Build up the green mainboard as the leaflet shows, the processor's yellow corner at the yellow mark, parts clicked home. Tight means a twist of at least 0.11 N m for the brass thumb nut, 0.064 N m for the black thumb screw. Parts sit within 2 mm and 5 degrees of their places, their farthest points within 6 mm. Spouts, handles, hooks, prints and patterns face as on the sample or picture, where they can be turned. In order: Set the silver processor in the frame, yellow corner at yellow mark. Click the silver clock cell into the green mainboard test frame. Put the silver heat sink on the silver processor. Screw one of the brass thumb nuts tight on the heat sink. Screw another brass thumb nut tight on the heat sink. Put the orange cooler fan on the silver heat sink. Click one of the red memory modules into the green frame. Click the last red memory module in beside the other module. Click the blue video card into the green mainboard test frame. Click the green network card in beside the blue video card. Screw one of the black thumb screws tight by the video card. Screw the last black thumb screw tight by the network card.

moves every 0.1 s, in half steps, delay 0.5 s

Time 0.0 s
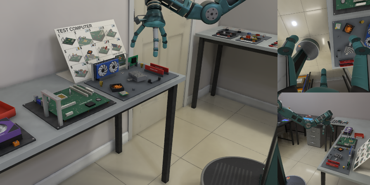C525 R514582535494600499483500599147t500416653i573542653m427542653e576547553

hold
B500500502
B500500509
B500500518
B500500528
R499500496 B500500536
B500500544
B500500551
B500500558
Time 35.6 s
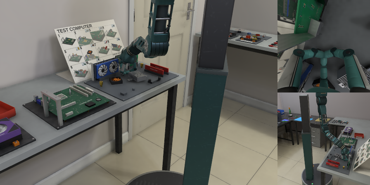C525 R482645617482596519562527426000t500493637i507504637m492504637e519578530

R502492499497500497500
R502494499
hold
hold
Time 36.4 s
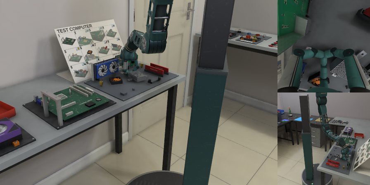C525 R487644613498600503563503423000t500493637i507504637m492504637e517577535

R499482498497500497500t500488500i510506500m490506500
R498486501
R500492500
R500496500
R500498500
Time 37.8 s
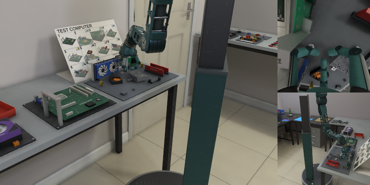C525 R486639613499600501563501423024t500480636i518510636m482510636e516577536

R485512510525494523500t500504500i496497500m505497500
R486514512522496520500t500504500i496497500m505497500
R486518512515498511500t500504500i496497500m505497500
R487522513507500505500t500505500i495497500
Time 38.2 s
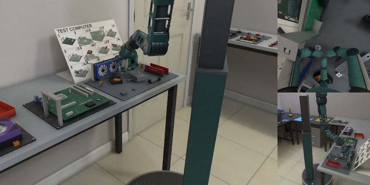C525 R483640616484597517564523427011t500486636i513507637m488507637e519578531

R491514511t500502499i497498498m503498498
Rt500503498i496498497m504497497
R497506500i496497497m505497497
Rt500503498
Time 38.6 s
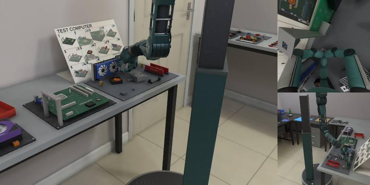C525 R479642619469589533561545435001t500491637i508505637m493504637e520579527

hold
hold
R500506497495500497500
R505506496489500493500
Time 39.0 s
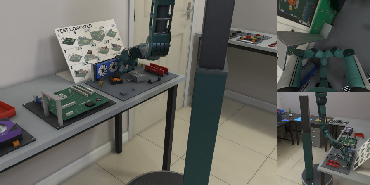C525 R478644620467588535560547436000t500492637i508504637m493504637e520579529

R508504494488502492500
R511504491487502490500
R512502490485502489500
R514500488487504490500
R514500488489504491500
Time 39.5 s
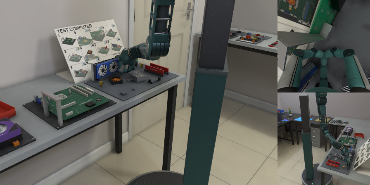C525 R478644620468589533560546435000t500492637i508504637m493504637e520579529

R512500490492504491500m504498497
R511500491491504492500
R512500490488502489500
R514500491486502486500
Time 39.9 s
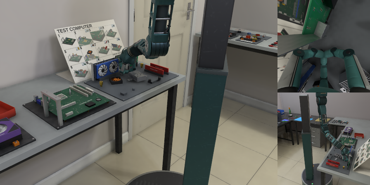C525 R480645618475594525562535430000t500492637i508504637m493504637e519578530

R514500491483504486500
R509500495488502489500
R502498499
R499496498
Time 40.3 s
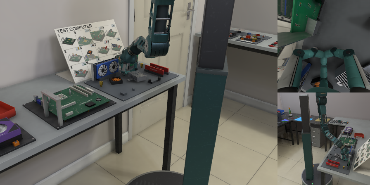C525 R483645616482597518562526426000t500492637i508504638m493504637e519578530

R500492500t500502498
R500494500
hold
hold
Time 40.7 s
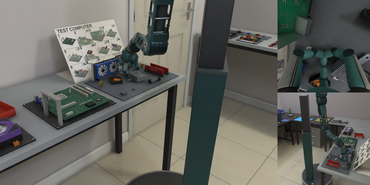C525 R486645614492599508563512423000t500492637i508504638m493504637e518578532

R502492499495500497500m503498497
R502482499491500492500t500498498i499499498m500500498
R502478499488500489500t500492500i505503499m493504499
R502482499488500489500t500487501i510506500m489507500
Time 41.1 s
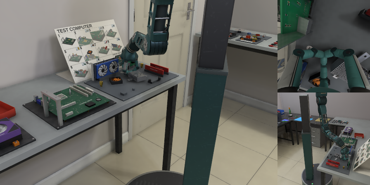C525 R486644614492599508563511423000t500492637i508504637m493504637e518578532

R502488499t500489500
R502490499t500494499i506504500
hold
hold
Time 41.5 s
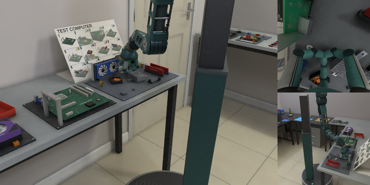C525 R486642613495600505563507423000t500492637i507504637m493504637e518577534

Rt500501500
hold
hold
R497496503497500497500t500495500i505503500m495503499
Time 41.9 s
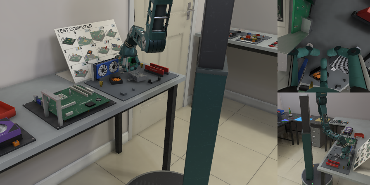C525 R487639613500600500563500423023t500479637i516509637m483510637e517577536

R496492501496498495500t500489501i510506500m491505500
R494488502493498495500t500486505i514508506m487508506
R493486504492496494500t500485512i513507512m488507512
R491486505491496492500t500483514i513507513m487507513
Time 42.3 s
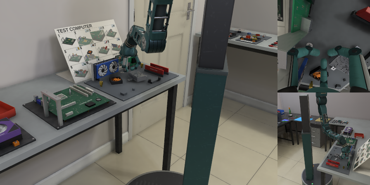C525 R487639613500600500563500423024t500480636i517510636m482510637e517577536

R490490503488496492500t500482510i516509510m483510510
R490490503488496492500t500486505i513507505
R490492503489496491500
R491494502491496492500t500497500
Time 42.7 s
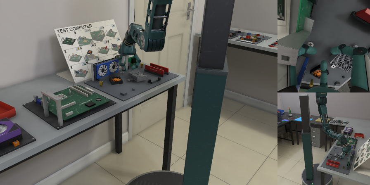C525 R486637613503600496564495423048t500468639i528516640m472516640e515576538

R493496501493498495500
R496498501495498497500
R498498501
hold
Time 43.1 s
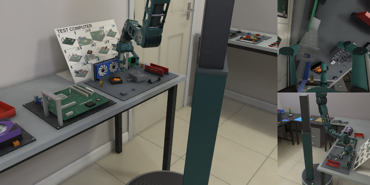C525 R484635614510599488566484426088t500448652i545526652m455526652e512573545

hold
R500500500
hold
hold
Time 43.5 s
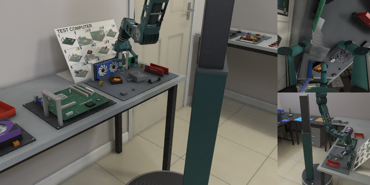C525 R483634614514598483567478429091t500446652i547527652m453527652e510571549

R500510500
R500518500
R500520500
R500518500
R500512500
R500506500
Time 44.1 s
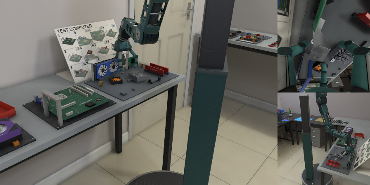C525 R483634614514598483567478429091t500446652i547527652m453527652e510571550

R502502499
R505502496
R509500492
R512500490
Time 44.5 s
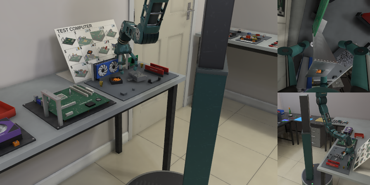C525 R483638614514598483567478429091t500446652i547527652m453527652e510571550

R514500488
R514500488
R512500490
R509500492
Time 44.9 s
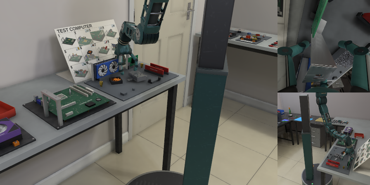C525 R483639614514598483567478429091t500446652i547527652m453527652e510571550

R506500495
hold
hold
hold
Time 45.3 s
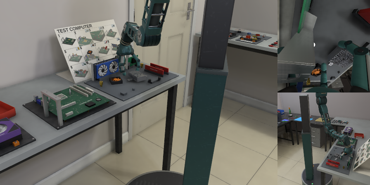C525 R486639611514598483567478429091t500446652i547527652m453527652e512572547

R503500497
R509500492
R513500487
R514500486
R515500487
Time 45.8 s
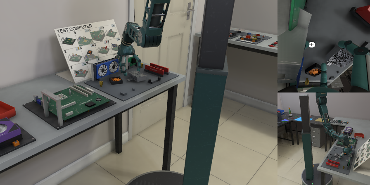C525 R488639610514598483567478429091t500446652i547527652m453527652e512573545

R515500487
R512500490
R509500492
R503492497
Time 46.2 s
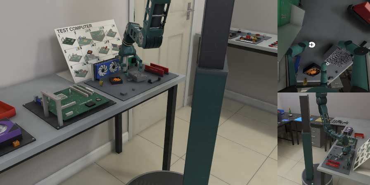C525 R490639609514598483567478429091t500446652i547527652m453527652e513574543

R500484500
R498478501
R500476500
R499484498
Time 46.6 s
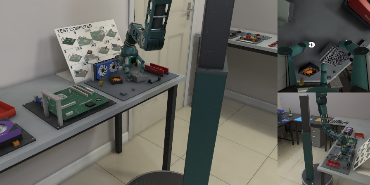C525 R493639606514598483567478429091t500446652i547527652m453527652e515575540

hold
hold
hold
R498496504503502500500t500506500i495497500m505497500
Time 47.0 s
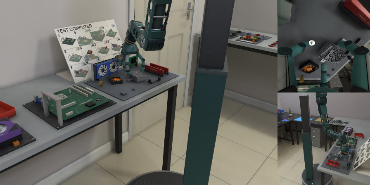C525 R493635606514598483567478429091t500446652i547527652m453527652e515575540

R494492508505502503500t500511498i490494498m510494498
R491494511509504508500t500512496i489494496m510494496
R490496513511504509500t500512491i490494491m510494491
R489498515512504508500t500511488i489494486m511494486
R487498516512506508500t500512489i490494489m511494489
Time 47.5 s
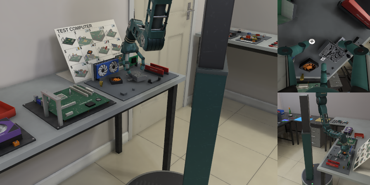C525 R493634606514598483567478429091t500446652i547527652m453527652e515575540

R487502513511506509500t500509493i490494493m510494493
R491508511509504508500i491495498m509495498
R494514508508502504500i495497499m506497499
R495516507505502503500t500502500i495497500m505497500
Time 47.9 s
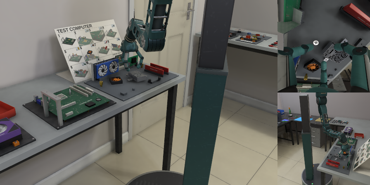C525 R490633609508599490565487426061t500461646i534519646m466520646e516576538

R495516504504502502500t500505500m503498500
R497516503503502503500t500504500i499500500m501500500
R498514501501500502500t500503499i498499498m503498498
R501512502t500501500i499499500m501499500
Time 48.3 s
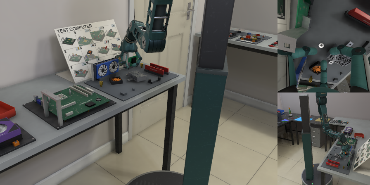C525 R488634612502600497563496423035t500472637i522513637m478513637e516577537

R500508500t500500499i498499499m502499499
Rt500503499i495497498m504497498
Rt500501500i499500500m501500500
Rt500503499i497498499m503498499
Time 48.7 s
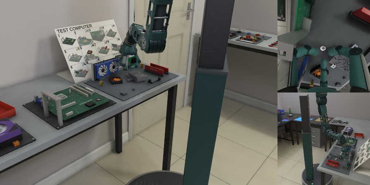C525 R487637613500600500562500422028t500476637i519511637m481511637e517577536

Rt500501501i502501502m497501502
Ri502501501m498501501
hold
R497508500
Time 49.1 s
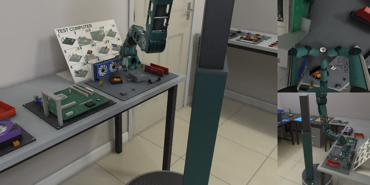C525 R487639613500600500562500422021t500478636i516509635m485509635e517577536

R496518498501500502500
R497526500
R500528500
R500522500
R500516500
R500508500
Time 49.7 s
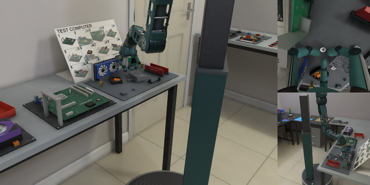C525 R487639613500600500562500422023t500479637i517510636m483510636e516577536

R500502500
hold
hold
Rt500505500i496498500m504498500
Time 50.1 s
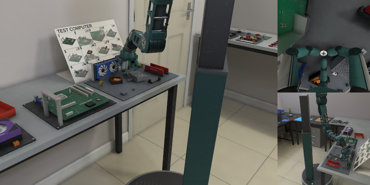C525 R486645613500600500562500422023t500479637i517510636m483510636e516577536

hold
Rt500505500i496498500m504497500
Rt500504500i496498500m504497500
Rt500501500i496498500m502499500
Rt500500499i499499499m502499499
Rt500503497i495497496m505497496
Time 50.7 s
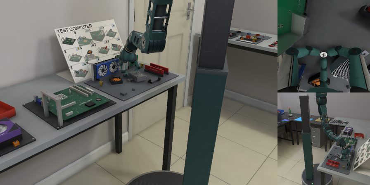C525 R486646613500600500562500422022t500480637i517510636m484510636e516577536

Rt500505496i493496494m508495494
Ri494496495m507496495
Rt500504497
hold
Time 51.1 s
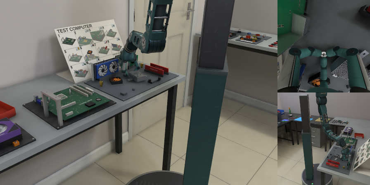C525 R486646613500600500562500422014t500485637i513508637m487508637e516577536

hold
R500496500
R500490500
R500484500
R500482500
R500488500
hold
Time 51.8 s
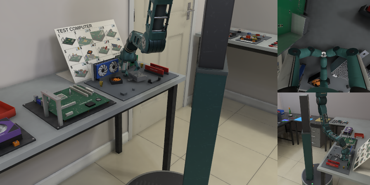C525 R486646613500600500562500422014t500484636i513508637m487508637e516577536

hold
R500480500
R499456498
R495430491500496500500
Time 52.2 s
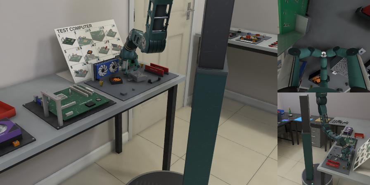C525 R487643613500600500562500422014t500484636i513508637m487508637e516577536

R492414478499490498500
R483430449499478498500
R473462421500466500500t500505497i492495494m508495493
R466492403498458501500m509494493
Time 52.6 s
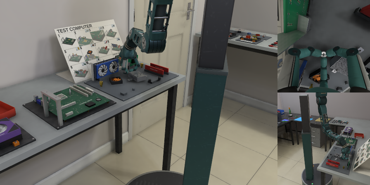C525 R486641613500600500562500422014t500484636i513508637m487508637e517577536

R465512399497454500500t500506497i491495493
R465518399497454500500
R465520399498456501500
R465520399498456501500
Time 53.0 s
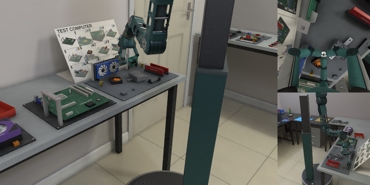C525 R484625607500600501569500428014t500484636i513508637m487508637e517578532

R465520399498454501500
R464518397498454501500
R463518400500456500500
R465518402500456500500
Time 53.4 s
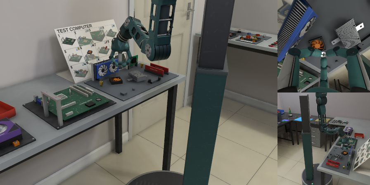C525 R477626585500600500589500454014t500485637i513508637m487508637e521580519

R465520399498456501500
R465520402498456501500
R467518405497458500500
R471516422497466500500
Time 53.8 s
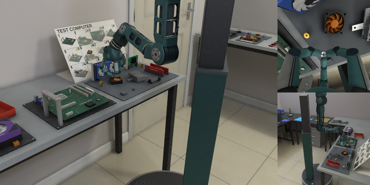C525 R469630563500600500599500488014t500485637i513508637m487508637e527580509

R478516443498474501500
R485516463498484501500
R492516478498492501500t500505497i492495494m508495494
R495514491498496501500t500504497i494496495m507496495
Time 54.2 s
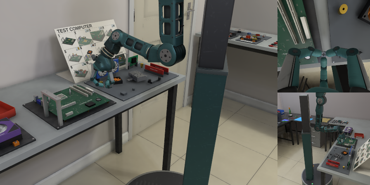C525 R461634541500600501598499521014t500485637i513508637m487508637e533579507

R499510498
hold
R500502500
hold
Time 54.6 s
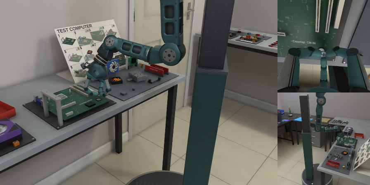C525 R457638527500600501591499541014t500485637i513508637m487508637e534579509

hold
hold
hold
R501500502
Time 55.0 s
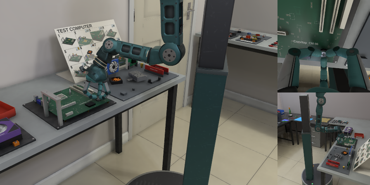C525 R456640526500600500590500543014t500485637i513508636m487508637e534579509

R501502502
R500504500
R500506500
R500508500
R500508500
R500508500500498500500
R500506500
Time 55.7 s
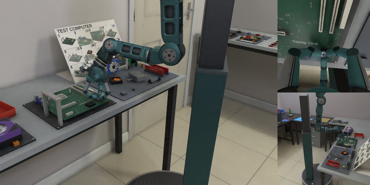C525 R456640526500600500590500543014t500485637i513508636m487508637e534579509

Ri493495495m508495494
Rt500505498m509494494
Rt500506497i491494493m509494493
Rm509494493
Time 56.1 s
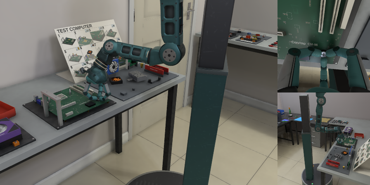C525 R456642526500600500590500543014t500485636i513508636m487508637e534579509

R500500500m509494493
Rm509494493
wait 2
R500500500
hold
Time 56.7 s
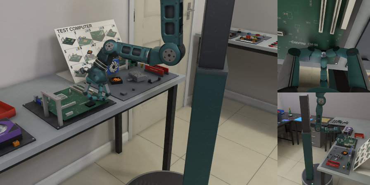C525 R456642526500600500590500544014t500484636i513508636m486508636e533579509

hold
hold
Rt500504498i494496496m507495496
Rt500501500i498499499m502499499
